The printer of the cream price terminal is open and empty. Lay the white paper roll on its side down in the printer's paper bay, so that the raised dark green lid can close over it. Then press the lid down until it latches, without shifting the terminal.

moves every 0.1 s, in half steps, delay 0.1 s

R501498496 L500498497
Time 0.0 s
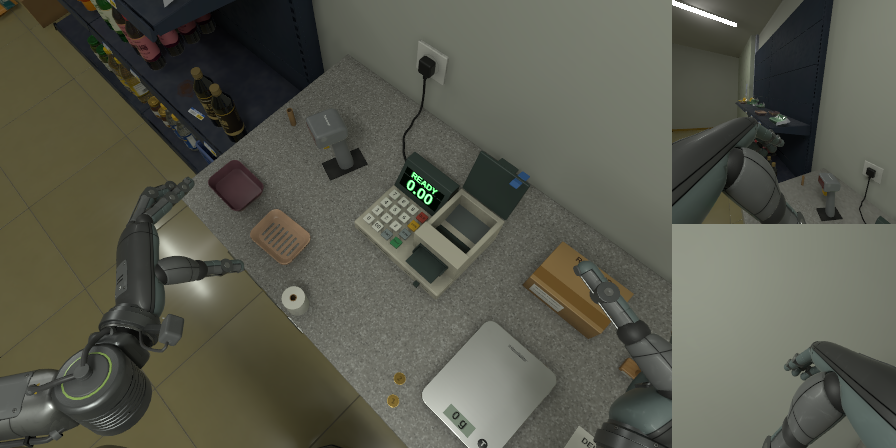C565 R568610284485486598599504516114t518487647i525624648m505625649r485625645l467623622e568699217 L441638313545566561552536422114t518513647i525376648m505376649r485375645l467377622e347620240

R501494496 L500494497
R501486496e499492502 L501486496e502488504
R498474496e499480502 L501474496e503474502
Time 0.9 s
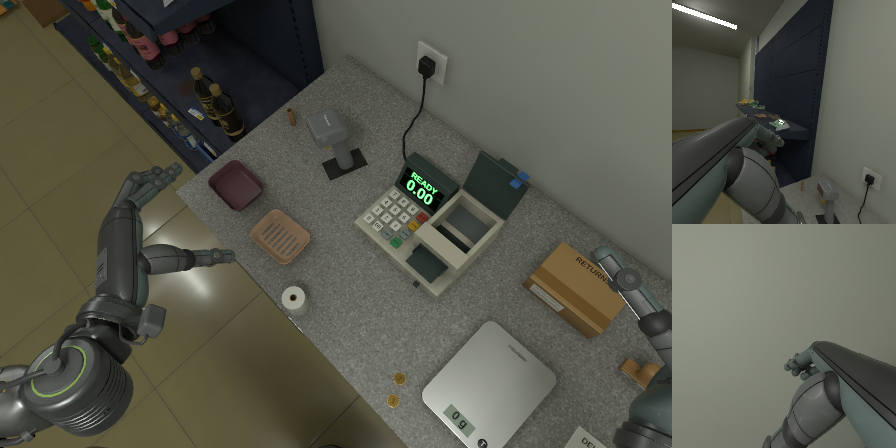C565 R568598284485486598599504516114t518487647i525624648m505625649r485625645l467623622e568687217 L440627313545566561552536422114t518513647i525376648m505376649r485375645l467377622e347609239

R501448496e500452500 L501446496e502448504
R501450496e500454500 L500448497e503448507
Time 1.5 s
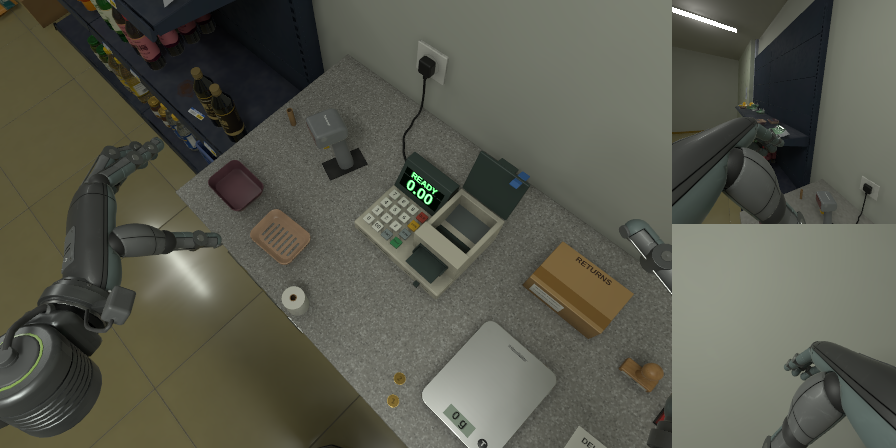C565 R568585284485486598599504516114t518487647i525624648m505625649r485625645l467623622e568674217 L440613313545566561552536422114t518513647i525376648m505376649r485375645l467377622e347596239

R499448494e499452502 L499448494e503448507
R500446497e499450502 L500446497e501446506
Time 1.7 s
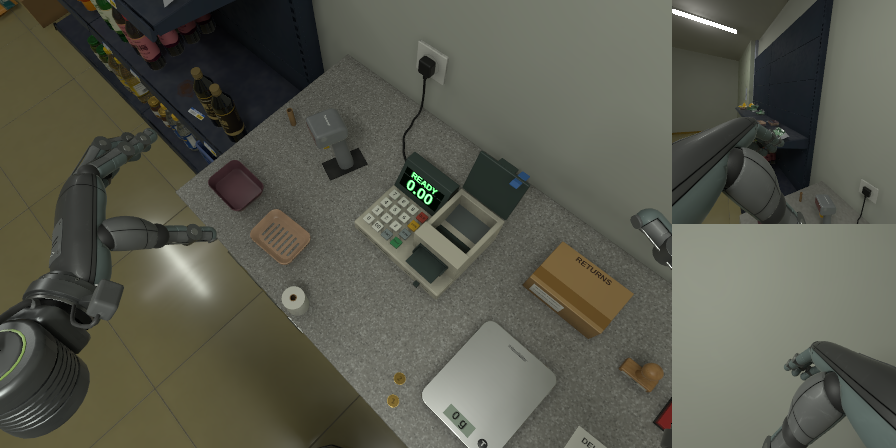C565 R568580284485486598599504516114t518487647i525624648m505625649r485625645l467623622e568669217 L441608313545566561552536422114t518513647i525376648m505376649r485375645l467377622e347591239

R500446497e499450502 L500446497e504446505
R501446496e499450502 L500446497e504446505
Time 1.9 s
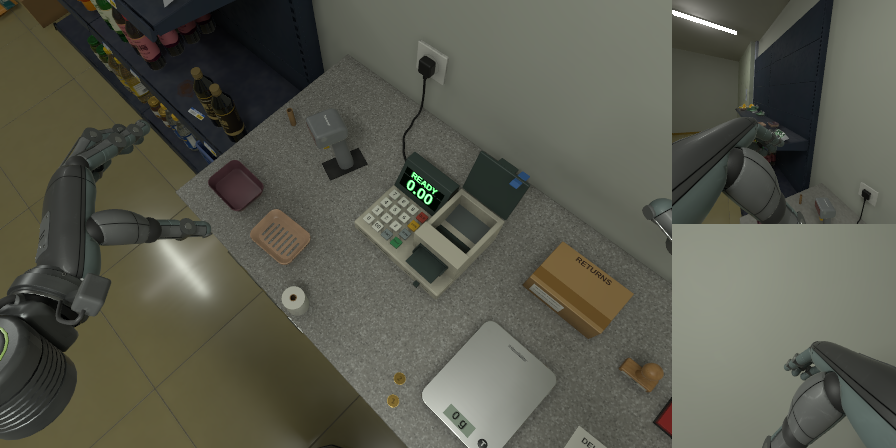C565 R568576284485486598599504516114t518487647i525624648m505625649r485625645l467623622e568665217 L440604313545566561552536422114t518513647i525376648m505376649r485375645l467377622e347586239

R501446496e500450500 L501446496e502446504
R499446494e500450500 L501444496e502446504
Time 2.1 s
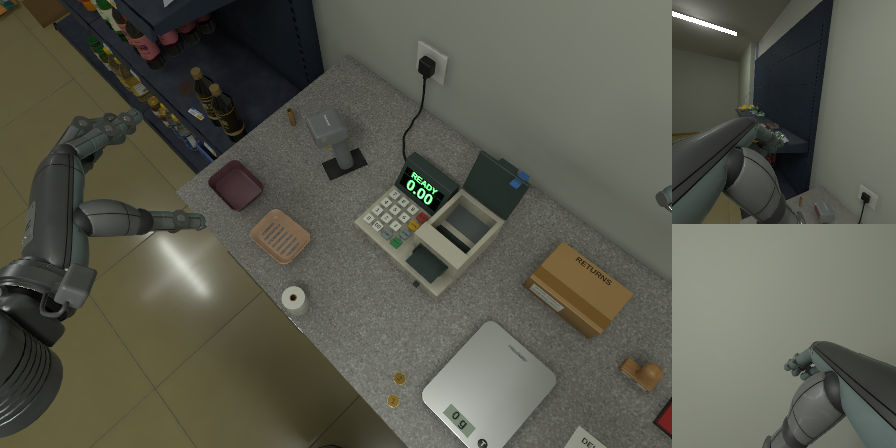C565 R568571284485486598599504516114t518487647i525624648m505625649r485625645l467623622e568660217 L440600313545566561552536422114t518513647i525376648m505376649r485375645l467377622e347582239

R499446494e499452502 L501446496e502446504
R499454494e497458500 L499452494e500450510
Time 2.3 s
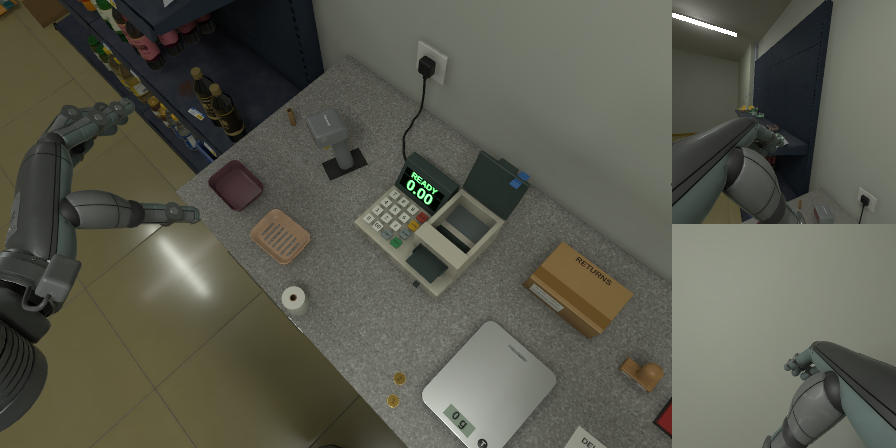C565 R568566284485486598599504516114t518487647i525624648m505625649r485625645l467623622e568655217 L441595313545566561552536422114t518513647i525376648m505376649r485375645l467377622e347577239

R501464496e496470502 L499464494e499456514
R501478496 L500478497
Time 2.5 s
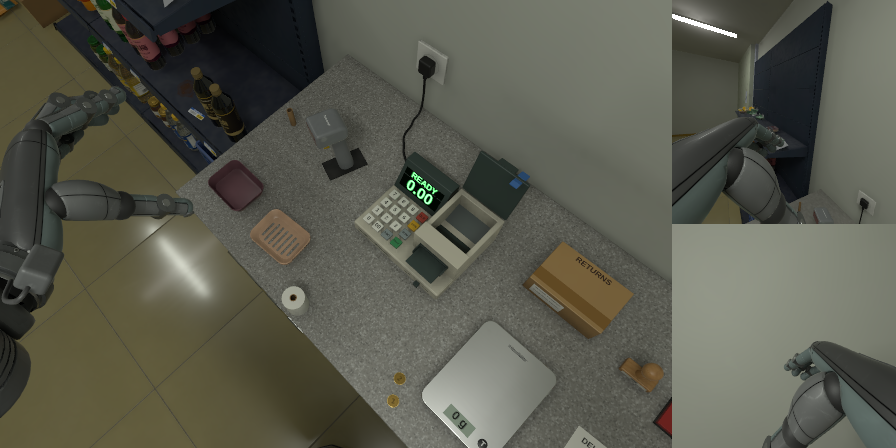C565 R568562284485486598599504516114t518487647i525624648m505625649r485625645l467623622e568651217 L441591313545566561552536422114t518513647i525376648m505376649r485375645l467377622e347573239

L500490497
hold
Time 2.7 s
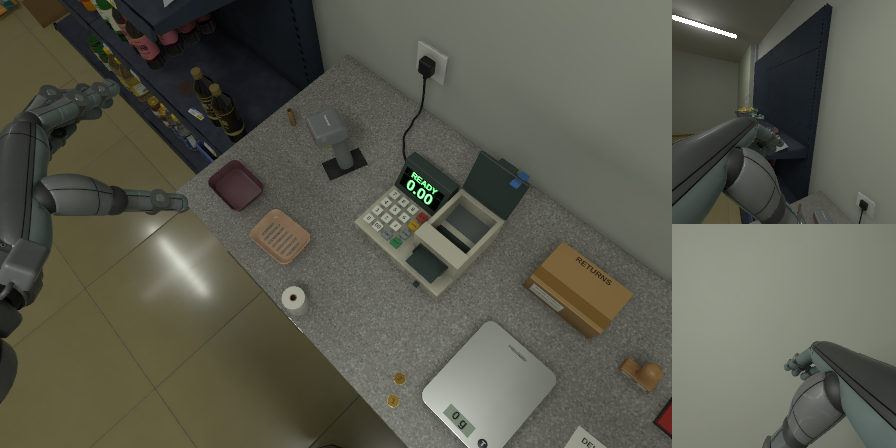C565 R568560284485486598599504516114t518487647i525624648m505625649r485625645l467623622e568649217 L440588313545566561552536422114t518513647i525376648m505376649r485375645l467377622e347570240

hold
hold
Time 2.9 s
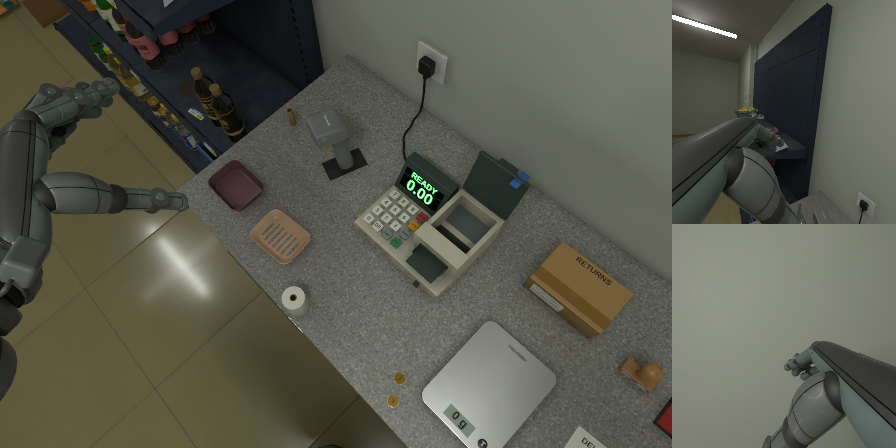C565 R568560284485486598599504516114t518487647i525624648m505625649r485625645l467623622e568649217 L440589313545566560552536422114t518513647i525376648m505376649r485375645l467377622e347570241

hold
hold
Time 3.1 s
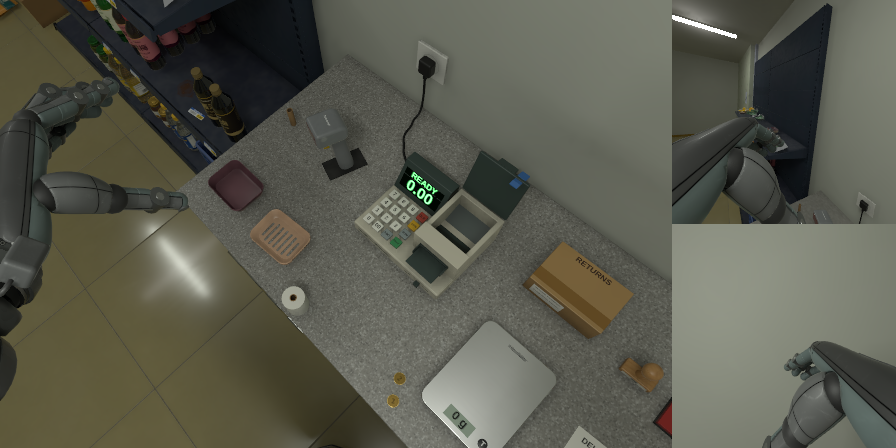C565 R568560284485486598599504516114t518487647i525624648m505625649r485625645l467623622e568649217 L440588313545566561552536422114t518513647i525376648m505376649r485375645l467377622e347570240

Lm500502500
R500498497 Li498500500m500523498r500512501l500503501
Li495500500m500552482r500549492l502526508
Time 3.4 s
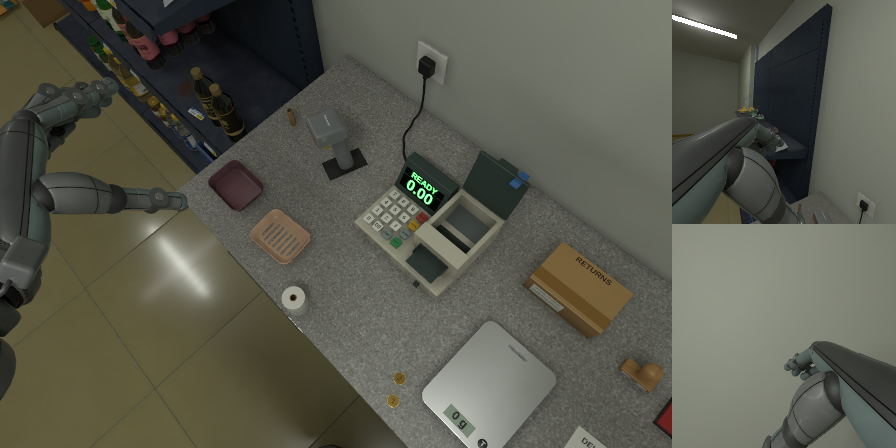C565 R568560284485486598599504516114t518487647i525624648m505625649r485625645l467623622e568649217 L440588313545566561552536422114t518513647i525376648m505377649r485375645l467377622e347570240

Li494500499m502565454r502570465l507563495
Li495500499m503547449r503560437l509572462
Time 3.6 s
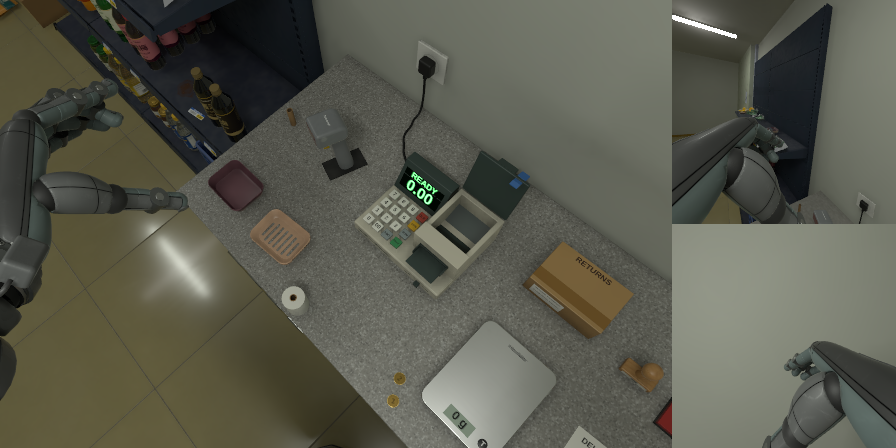C565 R568560284485486598599504516114t518487647i525624648m505625649r485625645l467623622e568649217 L440588313545566561552536422100t518513647i522376648m504415640r485408643l468393628e347570240

Lm502520463r503529444l505546445
Lm501505485l502514455
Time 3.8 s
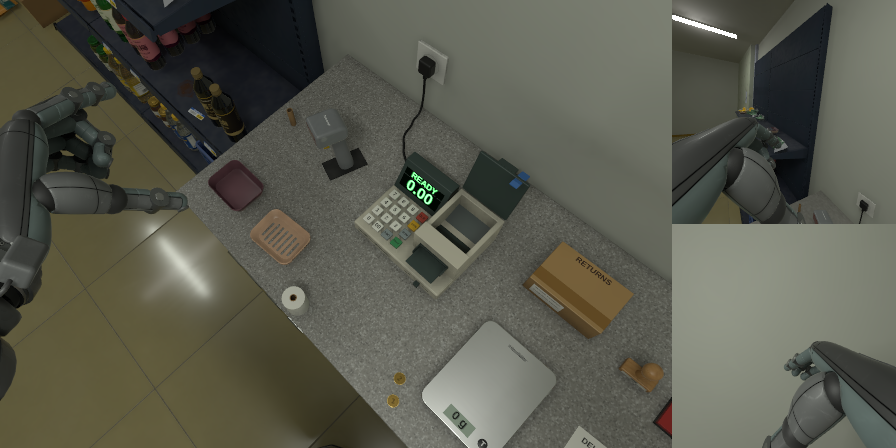C565 R568560284485486598599504516114t518487647i525624648m505625649r485625645l467623622e568649217 L440588313545566561552536422084t518513647i519376648m507446601r488451597l474451604e347570240

Lm500502492l500498483
Lm500500494r500500498l501500498
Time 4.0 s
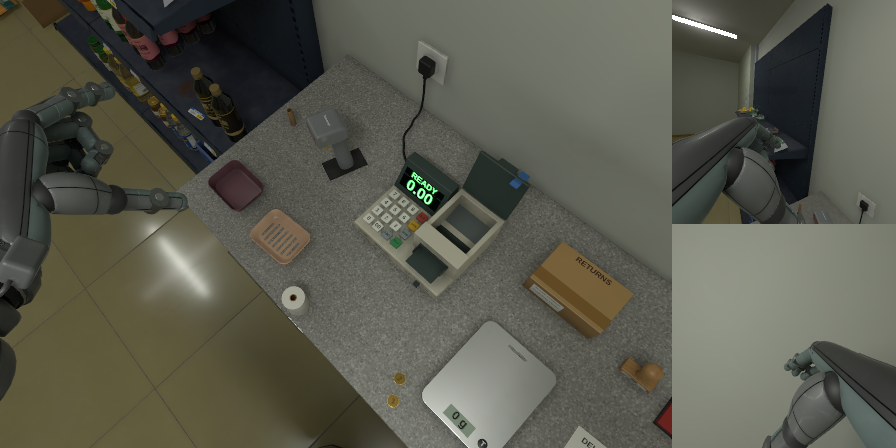C565 R568560284485486598599504516114t518487647i525624648m505625649r485625645l467623622e568649217 L440588313545566561552536422083t518513647i518376647m507448593r488453580l474454575e347570240

L501498496m500500496l501500498
L504502498499502502500
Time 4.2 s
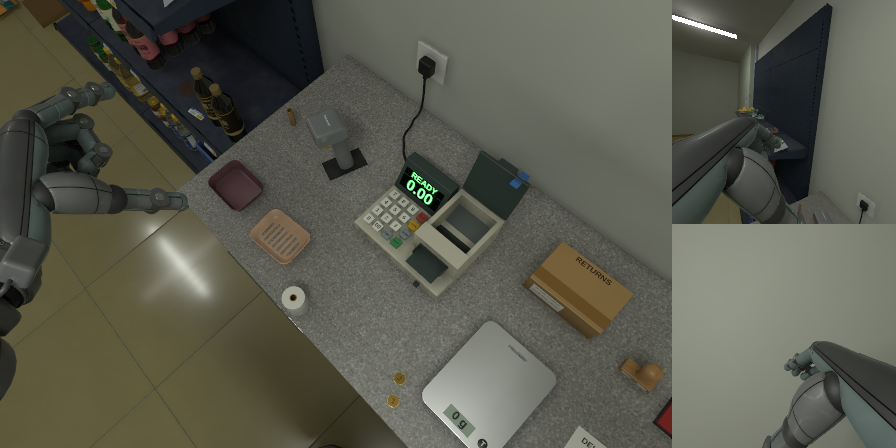C565 R568560284485486598599504516114t518487647i525624648m505625649r485625645l467623622e568649217 L440588313545566561552536422083t518513647i518376647m507448589r488453580l475454575e347570240

L508510503494502501500r500500499
L513522509489506502500l500500498
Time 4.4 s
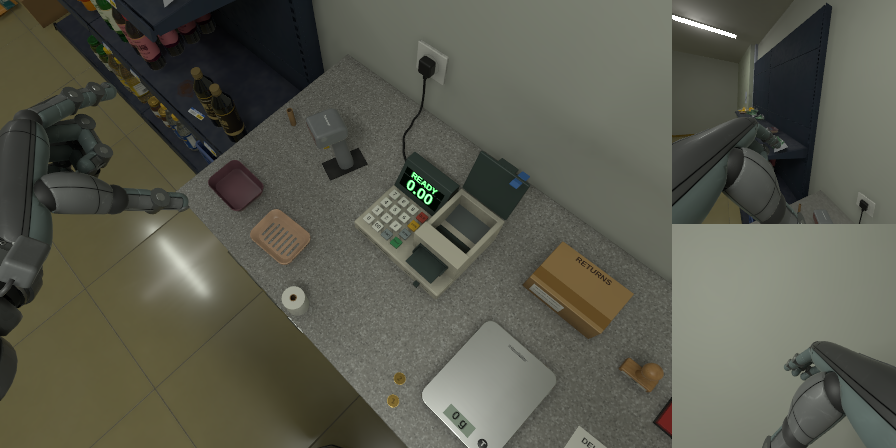C565 R568560284485486598599504516114t518487647i525624648m505625649r485625645l467623622e568649217 L441589313545566560551536422083t518513647i518376647m507448589r488453579l475454573e347570240

L518534516485508504500
L524546522479512505500
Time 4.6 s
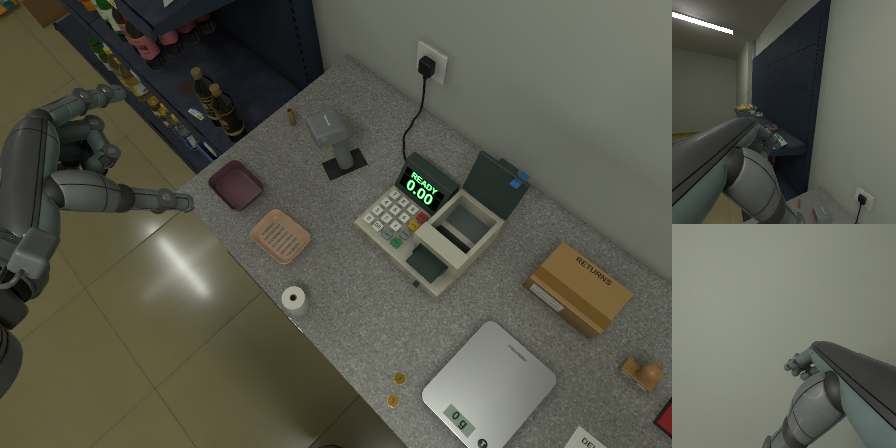C565 R568560284485486598599504516114t518487647i525624648m505625649r485625645l467623622e568649217 L442591314546568557550533420083t518513647i518376647m507448589r488453579l475454572e348569242

L530558527474514506500
L535568527469516505500
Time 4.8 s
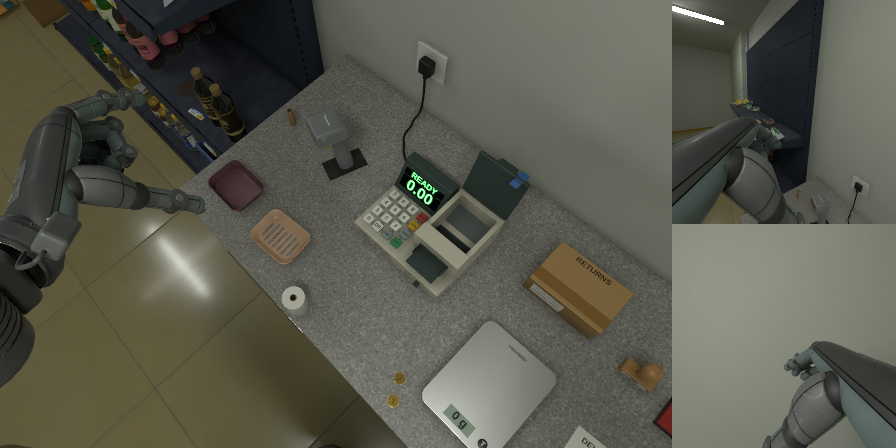C565 R568560284485486598599504516114t518487647i525624648m505625649r485625645l467623622e568649217 L444596316546573551546529416083t518513647i518376647m507448589r488453579l474454571e348570246

L538580530465518504500
L541590529462520505500
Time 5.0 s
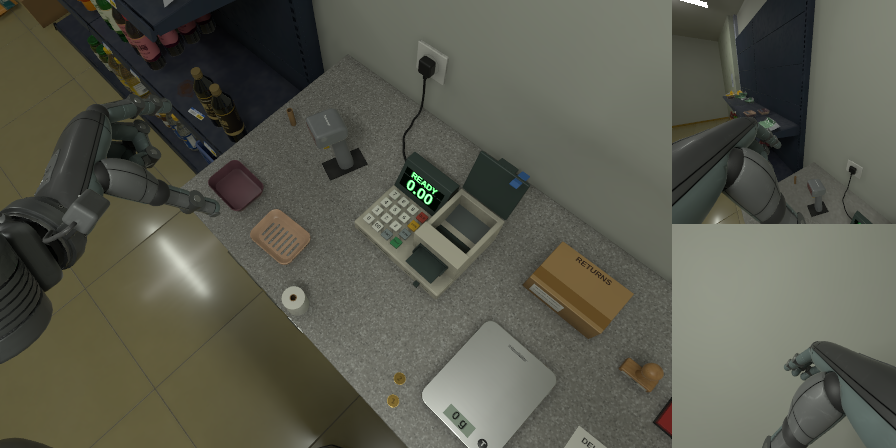C565 R568560285485486598599504516114t518487647i525624648m505625649r485625645l467623622e568649217 L448602319547578541542522412083t518513647i518376647m507448589r488453579l474454571e349571252

L541598529459520502500
L539606528457522501500
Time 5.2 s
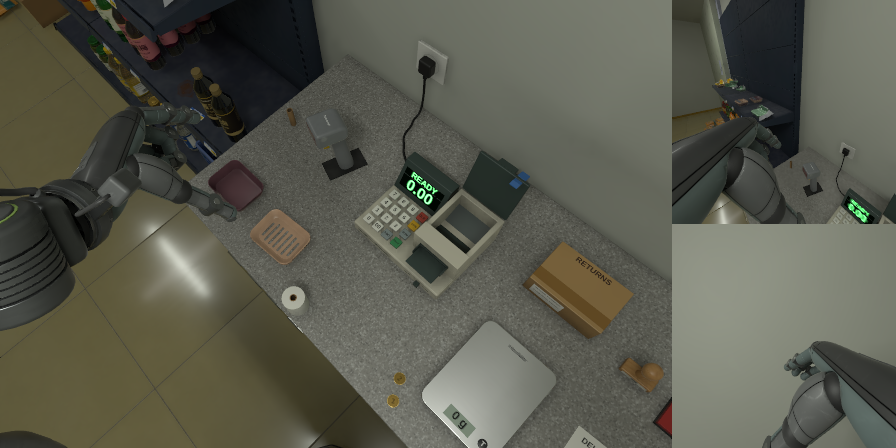C565 R568560284485486598599504516114t518487647i525624648m505625649r485625645l467623622e568649217 L451611321548583529536511407083t518513647i518376647m507448589r488453579l474454571e351573259

L537610524454522499500
L534616522454522496500
